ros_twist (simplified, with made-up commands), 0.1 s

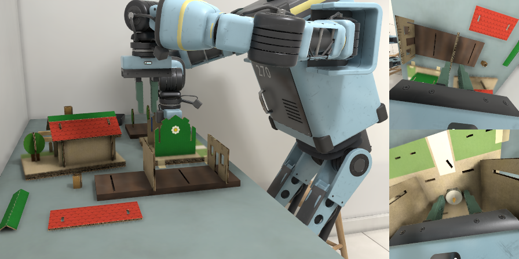R 433 -19 13, 0 0 -100, 1 100 0, 47. L 545 227 185, -1 0 -100, 100 1 -1, 20. Base. Camera 695 1144 361, -27 -93 -24, -96 28 1

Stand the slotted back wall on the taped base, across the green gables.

right_twist: {linear: {x: 0.000, y: 0.001, z: 0.040}, angular: {x: 0.00, y: 0.00, z: 0.00}}
right_gripper: {position: 0.047}
left_twist: {linear: {x: -0.001, y: -0.005, z: -0.055}, angular: {x: 0.00, y: 0.00, z: 0.00}}
left_gripper: {position: 0.020}
cmd_vel: {linear: {x: 0.000, y: 0.000}, angular: {z: 0.00}}
